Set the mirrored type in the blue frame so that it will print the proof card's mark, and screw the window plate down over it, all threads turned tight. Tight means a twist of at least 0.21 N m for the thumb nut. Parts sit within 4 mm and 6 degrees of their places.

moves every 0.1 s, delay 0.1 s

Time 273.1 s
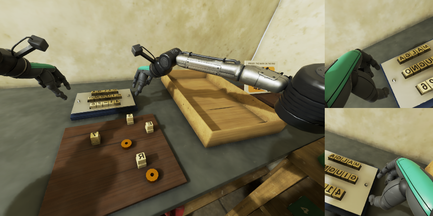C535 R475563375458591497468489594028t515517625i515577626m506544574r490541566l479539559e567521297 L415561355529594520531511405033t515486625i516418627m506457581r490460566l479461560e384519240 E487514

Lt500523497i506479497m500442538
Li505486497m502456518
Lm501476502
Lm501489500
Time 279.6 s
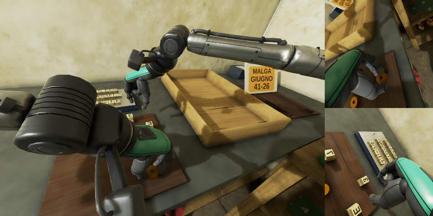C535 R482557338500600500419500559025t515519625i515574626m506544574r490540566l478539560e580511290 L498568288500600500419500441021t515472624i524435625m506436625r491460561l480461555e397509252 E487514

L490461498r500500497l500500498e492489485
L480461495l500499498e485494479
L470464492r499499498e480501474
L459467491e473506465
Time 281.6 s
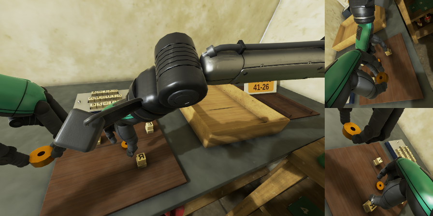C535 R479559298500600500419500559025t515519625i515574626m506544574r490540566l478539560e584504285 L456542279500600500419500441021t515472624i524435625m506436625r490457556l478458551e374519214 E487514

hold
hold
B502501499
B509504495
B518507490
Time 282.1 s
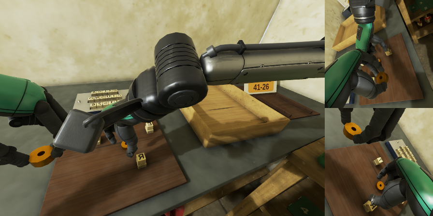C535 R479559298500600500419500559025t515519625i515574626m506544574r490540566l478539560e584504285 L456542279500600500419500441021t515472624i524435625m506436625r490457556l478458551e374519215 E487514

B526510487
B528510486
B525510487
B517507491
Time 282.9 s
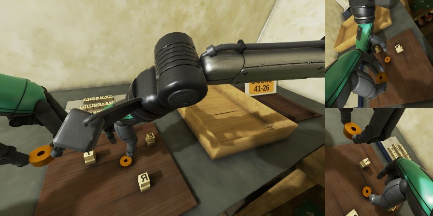C535 R479559298500600500419500559025t515519625i515574626m506544574r490540566l478539560e585504285 L456542279500600500419500441021t515472624i524435625m506436625r490457556l478458551e375519214 E487514

hold
hold
hold
hold
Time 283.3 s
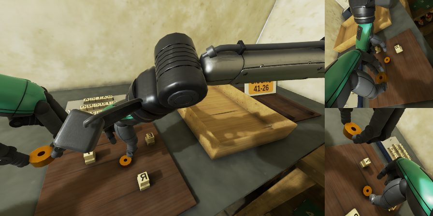C535 R479559298500600500419500559025t515519625i515574626m506544574r490540566l478539560e584504285 L456543279500600500419500441021t515472624i524435625m506436625r490457556l478458551e374519214 E487514

hold
Rt500496501i500506501m500500505
Rt500486502i502513502m499503522
Rt500476500i506526500m498525543
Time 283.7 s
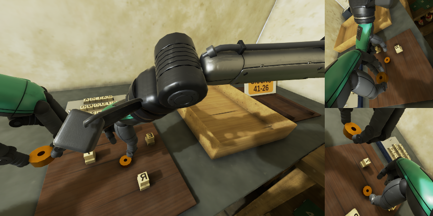C535 R479559298500600500419500559026t515518625i515575626m506544575r490540566l478539560e584504285 L456542279500600500419500441021t515472624i524435625m506436625r490457556l478458551e374519214 E487514

Rt501474498i506525498m499557545
Rt501481497i506518497m501559528
Ri504508498m502535508
Rm502516499
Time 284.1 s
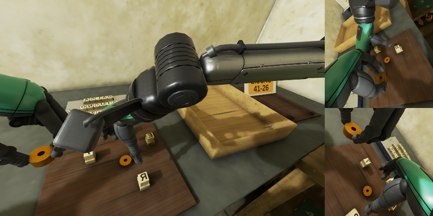C535 R479559298500600500419500559091t515491624i521603625m505591626r490540566l478539560e584504285 L456542279500600500419500441021t515472624i524435625m506436625r490457556l478458551e374519214 E487514

hold
hold
Rm500501500
hold
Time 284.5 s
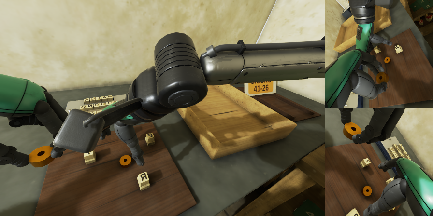C535 R479559298500600500419500559096t516488623i524605625m507606625r490540566l478539560e584504285 L456542279500600500419500441021t515472624i524435625m506436625r490457556l478458551e374519214 E487514

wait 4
R500506500t499505501i500498500m500499500
R500512500t499512502i500493501m500493500
R500516499t500516501i500488500m500488500
R500514499t500514500m500488500
R500509499t500511500i500496498m500488500
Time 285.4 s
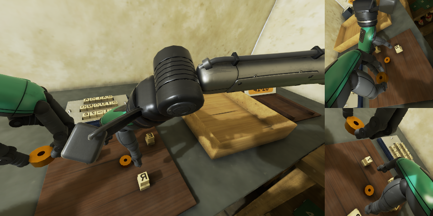C535 R479563298500600500419500559085t515498625i523596627m507600625r490540566l478539560e584505286 L456542279500600500419500441021t515472624i524435625m506436625r490457556l478458551e374519214 E487514

Rt500511500i500495499m500488500
Rt500510500i500489500m500488500
Rt500507500i500487500m500488500
Rt500504500i500488500m500490500
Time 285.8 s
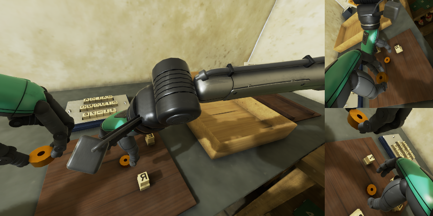C535 R479565298500600500419500559058t515512624i523587625m507585625r490540566l478539560e584506287 L456542279500600500419500441021t515472624i524435625m506436625r490457556l478458551e374519214 E487514

Rt500503500i500495500m500495500
Ri500495500m500496500
Rt500503500
Rt500501500i500498500r500500499
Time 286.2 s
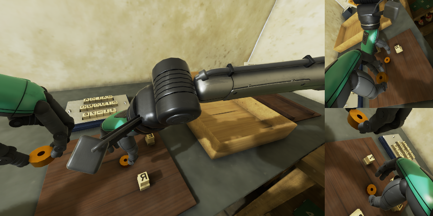C535 R479565298500600500419500559044t515517624i523576625m506576625r490540566l478539560e584506287 L456542279500600500419500441021t515472624i524435625m506436625r490457556l478458551e374519214 E487514

hold
R502501502t500503500i500498500m500498500
R504502504500499500500t500501500i501500500m500501500
R504504504t500501500m500501500
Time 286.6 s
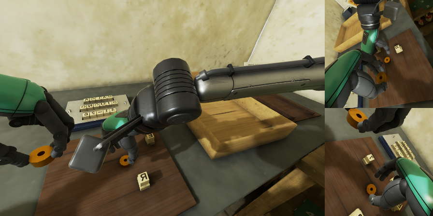C535 R479565298500600500419500559039t515519624i523573625m506573625r490540566l478539560e584506287 L456542279500600500419500441021t515472624i524435625m506436625r490457556l478458551e374519214 E487514

R502505502i500501500m500501500
R500508500 Lt501474491
R500512499
R500514499e498502502
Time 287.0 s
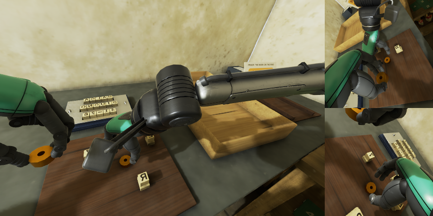C535 R480568299500600500419500558040t515519624i524574625m507574625r490540566l478539560e585508287 L456542279500600500419500441021t515472624i524435625m506436625r490457556l478458551e374519214 E487514

R500514500
R500511500
R500509499
R500505500
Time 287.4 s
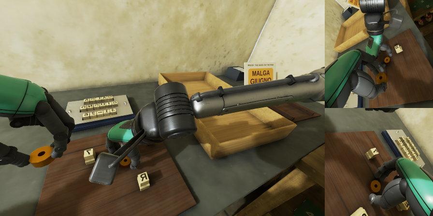C535 R480574299500600500419500558040t515519624i524574625m507574625r490540566l478539560e584509288 L456543279500600500419500441021t515472624i524436625m506436625r490457556l478458551e374519214 E487514

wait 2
Rt500501500i500499500m500499500
Rt500505500i500495500m500495500
hold
Rt500505500i500495500m500495500
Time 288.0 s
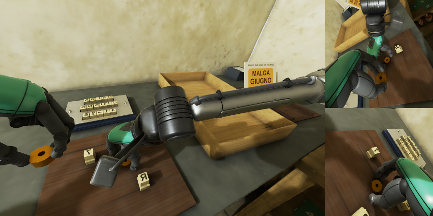C535 R480575299500600500419500558037t515520624i524573625m506573625r490540566l478539560e584510288 L456543279500600500419500441021t515472624i524436625m506436625r490457556l478458551e374519214 E487514

Rt500504500i500495500m500495500
Rt500504500i500495500m500495500
Rt500504500i500495500m500495500 Lt503474491
Rt500501500i500499500m500499500
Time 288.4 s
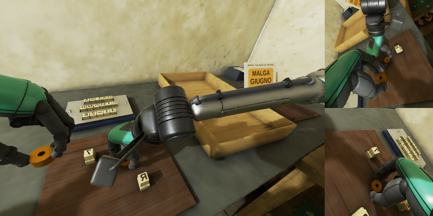C535 R480575299500600500419500558026t515526625i524567625m507567626r490540566l478539560e584510288 L456543279500600500419500441021t515472624i524436625m506436625r490457556l478458551e374519214 E487514

Rt501512497i499495499m500495498r500500499l501500498
Rt502523493i499490497m499490496r500500497
Rt503529489i498487495m499487494l501500497
R500493500t502527490r500500497 L498500504500496500500
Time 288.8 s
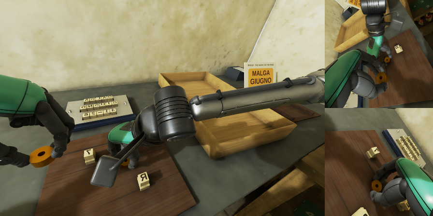C535 R480575299500600500419500558023t516527624i524565626m507566625r490540565l479539558e584510288 L456543279500600500419500441021t515472624i524436625m506436625r490457556l478458551e374519214 E487514

R500484500t502524492i498488496m500487495r500500497l501500497 L495500509500490500500
R500476500 L491499516500483500500
R500475500t502524492i498487497r500500497l500500498 L488499521500477500500
R499478506t502527490i498486496m499485494r500501497l500500498 L485499528500471500500
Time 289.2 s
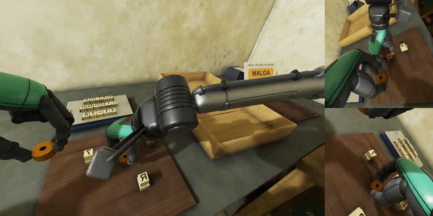C535 R480569299500600500419500558022t516528624i524565625m507565625r490540561l479539555e585508287 L455543283500600500427500431021t515472624i524436625m506436625r490457556l478458551e374519215 E487514

R496483515500498500500t502528490l500500498e496495499 L482500533500466500500
R493488526500497500500r500501497l500501498e494498502 L480500537500462501500
R491491536500496500500i498486495r500501498l500501498e490502506 L478499539501459501500e510483519
R488493547500495500500e486507510 L478499540501457501500e513479523
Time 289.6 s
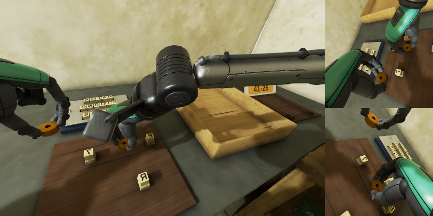C535 R479562305500600500417500556021t515528624i524564625m506565625r490541558l479540553e584506287 L448543295500600499464499407021t515472624i524436625m506436625r490457556l478458551e376516219 E487514

R486495556501493500500e481511513 L478499540501457501500
R484498562501492500500t504528490r500501499l500501499e474514516 L478500540500458501500
R483500566501492501500e470518516 L478499540500458501500
R483500566501493501500e465518515 L478500540500457501500
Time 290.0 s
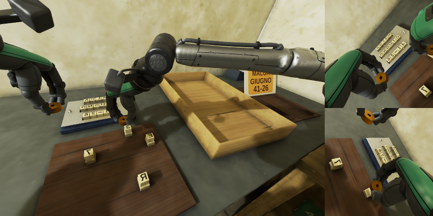C535 R473560326501600500413501549021t514528624i524564625m506565625r490542557l478541551e576510292 L439543312501600499522499402021t515472624i524436625m506436625r490457556l478458551e382508230 E487514

R485501562501493501500e460518514 L478501540501457501500
R486502554501494500500e459517510 L479506539501458501500
R488504546501495500500e460516507 L479511538500460501500
R491505534501496500500 L481518534500464501500
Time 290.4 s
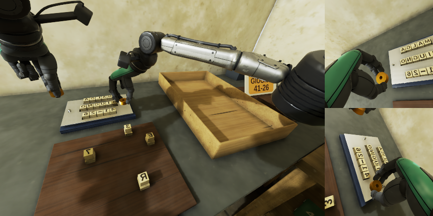C535 R467561350500600499408501540021t515528624i524564625m506565625r490542556l478541551e560517297 L430543328501600500573499431021t515472624i524436625m506436625r490457556l478458551e393502244 E487514

R494508524 L484524529500468501500
R497507513501499500500 L488529523500474501500
R499502505 L491533517500481501500
L494532510501488501500e511513514
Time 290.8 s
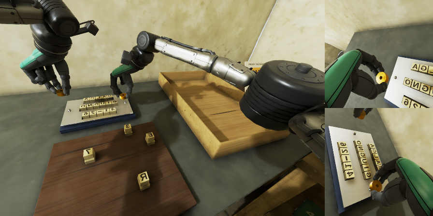C535 R465563361500600499407501536021t515528624i524564625m506565625r490542556l478541551e549522298 L424552340500600500595499470021t515472624i524436625m506436625r490457556l478458551e406506258 E487514

L497526505501494500500
L499515501
R500500499 L500507500500500500500
hold
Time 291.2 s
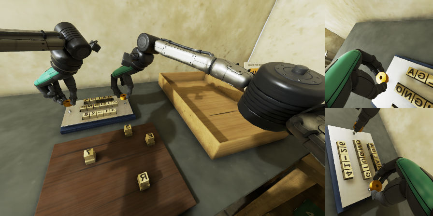C535 R465564362500600500407500536021t515528624i524564625m506565625r490542556l478541551e549522298 L422564344500600500598500481021t515472624i524436625m506436625r490457556l478458551e408511262 E487514

hold
hold
hold
R502499501 L499499497
R503500502500500501500 L498500495500500501500
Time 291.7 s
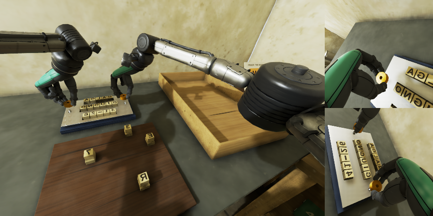C535 R465564362500600500407500536021t515528624i524564625m506565625r490542556l478541551e549522298 L422564344500600500598500481021t515472624i524436625m506436625r490457556l478458551e408511262 E487514

R503503502 L498502495
R501506501 L499505498
R500508500 L500507500
R500508500t505528490i497486495r499501500 L500508500
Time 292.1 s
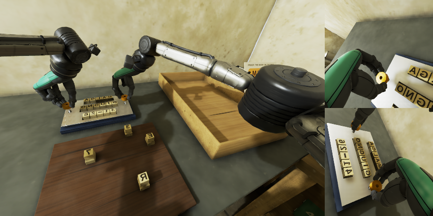C535 R466566363499600500407499536021t515528624i524564625m506565625r490542556l478541551e550523299 L421566343499600500598501481021t515472624i524436625m506436625r490457556l478458551e407511261 E487514

R500507499 L500506499
R501504499 L500504499
R500502500 L500501500
L500501501
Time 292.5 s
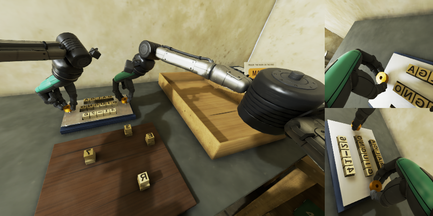C535 R466568362499600500407500536021t517528624i523564625m506564625r489543556l478541551e550525299 L421568343499600500598501481021t515472624i524436625m506436625r490457556l478458551e407512262 E487514

R500500500 L501500500
R502499499 L502500499
R501500498 L500500498
R499500498 L499500498
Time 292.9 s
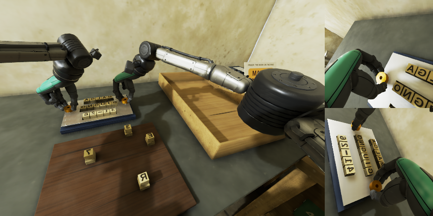C535 R466569362499600500407499536021t517528624i523564625m506564625r489543556l478541551e550525299 L421569343499600500598501481021t515472624i524436625m506436625r490457556l478458551e407513262 E487514

R499500499t502528489 L499500499
R500501500 L500501500
R500502500 L500502500
R500502500 L500502500
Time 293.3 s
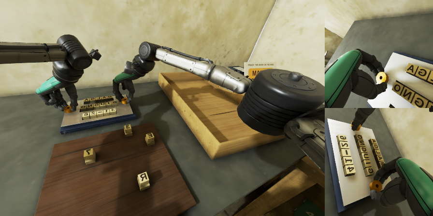C535 R466569362500600500407500536021t517528624i523564625m506565625r489543556l478541551e550525299 L421569343499600500598501481021t515472624i524436625m506436625r490457556l478458551e407513262 E487514

R500501499t501528490
hold
hold
L499500500500524500500e482496486
L499501500500548500500
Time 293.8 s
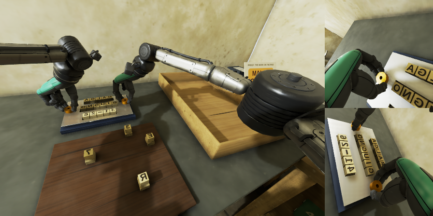C535 R465570363499600500407499536021t516528624i523564625m506565625r489543556l478541551e550526299 L421569343499600500598501481021t515472624i524436625m506436625r490457556l478458551e407513262 E487514

L499501500500562499500e456500462
R500501500500503500500 L499501501500562499500
R500501500500518500500 L500501501500558499500
R500501499500535500500e510475497 L500501500501553499500e474514473
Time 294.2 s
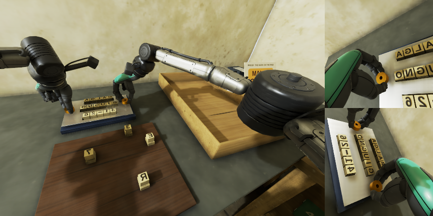C535 R466570363499600500407499537021t516528624i523564625m506565625r489543556l478541551e550526299 L421570343499600499560500420021t516472624i524436625m506437625r490457556l478458551e392513249 E487514

R500501499500545500500 L500501500501550499500
R500502499499548500500 L500501500501549499500
R500502500499549500500e477472491 L500501500500548499500
R501502500499553499500 L500501500501534500500
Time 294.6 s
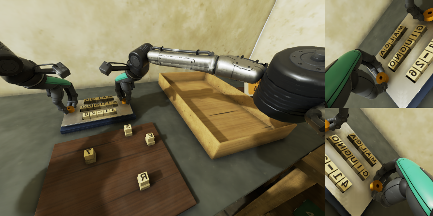C535 R465569363499600500440499580021t513529624i523564625m506566625r489543556l478541551e552515297 L421569343500600500494500400021t516472624i524436625m506437625r490457556l478458551e384519241 E487514

R501502501500558499500 L500501501501516500500
R501502501500559499500
R500501501500556499500e444525492
R500501501500545499500e453533492
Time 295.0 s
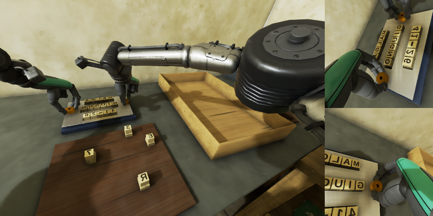C535 R465570363499600500513500599021t514528624i523564625m506565625r489543556l478541551e535511294 L421570343500600501464501407021t516472624i524436625m506437625r490457556l478458551e383523241 E487514

R501502500500525500500 Lt501472490i498511496
R501501500500509500500
hold
hold
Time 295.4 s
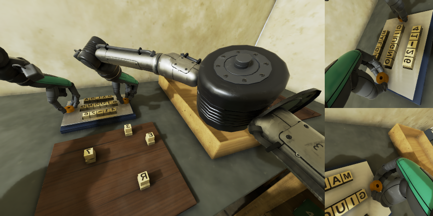C535 R465569363499600501551500586021t514528624i523564625m506565625r489543556l478541551e523518291 L421569343500600501464501407021t516472624i523436625m506437625r490457556l478458551e383522241 E487514

Rt504523493i499489497m500488495 Lt500478493i499509498m499510496
R501500500t501509498i499496499m500495498 Lt500491498i500504499m500504499
R501500500500498499500t500499500i500501500m500501500e503503502 Lt500501500i500499500m500499500
R500500500500493500500i499501500e511503506 L500500500t500501500
R501500500500478502500t500499500i500502500m500502500e536502514 L500499500500498500500t500501500i499498500m500498500
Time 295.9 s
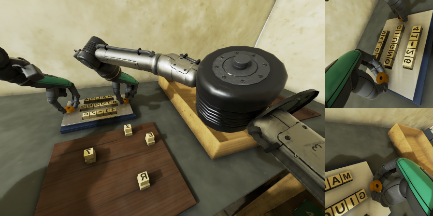C535 R466569363500600501551499586023t514527624i524565625m506566625r489543556l478541551e523519291 L421569343500600501464501407023t516474625i524435625m506436625r490457556l478458551e383522241 E487514

R501499499500461504500t500498500i500502500m500502500 L500499500500496500500t500501500i500497500m500497500
R502498499500450505500t500495500i500505500m500505500r500500501l500500501 L501499500499483499500t500505500i500495500m500493500r500500501l500500501
R502498499500445505500t500495500i500506500r500498503l500500503 L500499498499465497500t499505499i500494500r500500503l500502504e502485498
R501499499500445506500t501497500i500504500r500499503l500499503 L499498498500454496500t499503499i500497500r500501504l500501503
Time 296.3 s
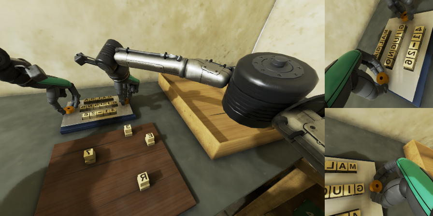C535 R466569363496600500508501600029t514524624i524568625m506569626r489543556l478541551e541520297 L421569343500600500473500404029t516477625i523432625m506433625r490457556l478458551e383521240 E487514

R501499500499448505500r500498506l501498506 L499498499501451496500t499500500r500502507l500501504
R501498502498451505500r500500504l501499503 L500499500501452496500r500501504
R500499503498453504500l500500503e498520502 L501500500502454496500r499499503l501502504e515489517
R500500503498455503500t500501500r500500502l501500502 L501500499502456497500i500499500r500500502
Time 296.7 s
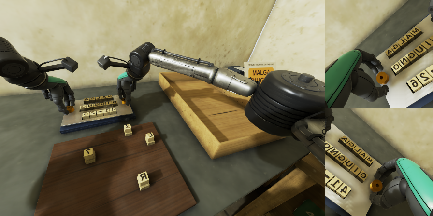C535 R466569362493600493439501580036t515521624i524572625m506572626r490541562l478539556e554527299 L421569342506600502537500407035t515479624i523429625m506428625r490459562l478459555e386515242 E487514

R499500502498459503500r500500502 L501500499503456498500r500500502l501501503
R499501500498473502500 L501500499503451498500e527492528
Rr500500502l500500501 L501501499504448498500r500501501
L503500499503463499500r500501501l500500501
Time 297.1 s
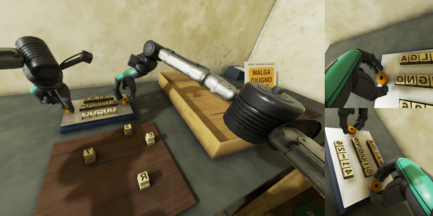C535 R466569363494599486407500537035t515522624i524572625m506572626r490541564l479539558e545532299 L421569342506599511585500447035t515479624i523428625m506428625r490459565l479461559e394512251 E487514

Rr500499501l500500501
Rr500499501 L500500499r500500501
hold
hold
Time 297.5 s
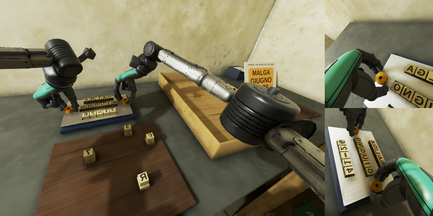C535 R466570363495599486407500536035t515522624i524572625m506572626r490541566l478539559e544532299 L421569342503599515597501477035t515479624i523428625m506428625r490460566l479461560e400512256 E487514

Rt500505500i500495500m500494500 Lt500495500i500503500m500505500
hold
Rt500505500i500495500 Lt500495500i500503500m500505500
Rt500505500i500495500m500494500 Lt500496500i500503500m500505500
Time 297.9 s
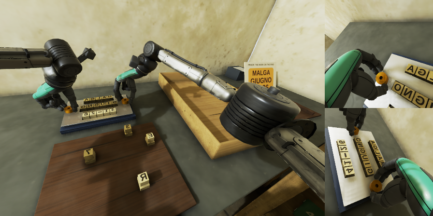C535 R466570363495599486407500536028t515525624i524568625m506568626r490540566l478539559e544532299 L421569342503599515597501476029t515475624i523430625m506432625r490459566l479461560e400512256 E487514

Rt500499500i500495500m500494500 Lt500501500i500503500m500505500
Rt500502499i500499499m500499499 Li500503501m500501500
Rt501513497i499495498m500495497r500500498l501500499 Li500503501
Rt502525493i499491497m500491495r500500497l501500497 Li500504500m500499499
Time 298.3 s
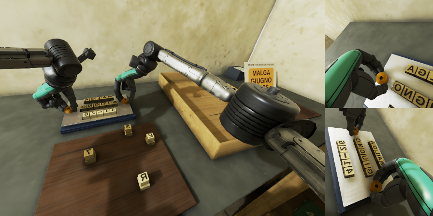C535 R466569363495599486407500536025t515525625i524565625m506565626r490540566l478539559e544532299 L421569342503599515597501476026t515476625i523433626m506435626r490459566l479461560e400512256 E487514

Rt503530489i498487496m500487494 Li500506500
R500499500r500500497 Lt500493499i500504499m500503499
Ri498486496m499486495r500500497l501500498 Lt501485497i499508498m500508498r500500497l500500498
Rt503528490m499486494l501500498 Lt501482495i499509496m500509497l501500497
R500499500500510500500r500500497l500500498 L500500500500509500500t502481494i498511496m500510496r500500497
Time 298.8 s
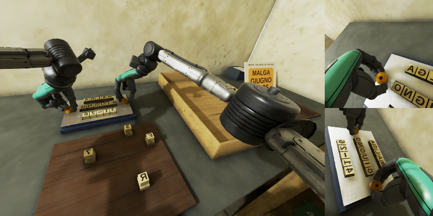C535 R466570363495599486407500536022t515528624i524565625m506565625r490540562l479539556e544532299 L421569342503599515597501476023t515474624i524435626m506435625r490459566l478461559e400512256 E487514

R500499499500527500500l500500498 L500500500500527499500r500500497l501499497
R501499498500541500500t503527490i498487496m500488495r500501497l500500498 L499499500500541499500r500500497e471501472
R500499497500546501500t503529490i497487496m500487495r500501497l500501498 L499499500500546500500l500500498
R500499497499547501500l500501498 L499500500500547500500t501480494r500500497l500500498
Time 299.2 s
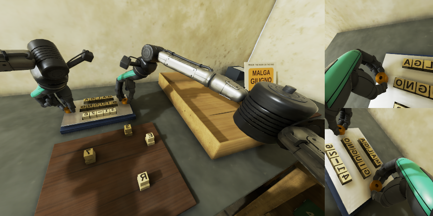C535 R466570363491599489422500563021t514528624i525564625m506564625r490540559l479540554e553531299 L421570343508599512585500448021t516473624i524436625m506436625r490459561l479460556e393513250 E487514

R500500497499547501500t505528490r500501498 L499500500500547499500t501476492i498513496m499511496l500500498
R500500498499548500500e486488499 L500500500500548499500t501473490i498514495m499513495r500499497l500499498e482513479
R499500498500549500500t506527490i498486495m500485494r500501499l500501499 L500500500500549499500l500499498
R499499498499549500500 L500500500500549499500t502474491l500499498
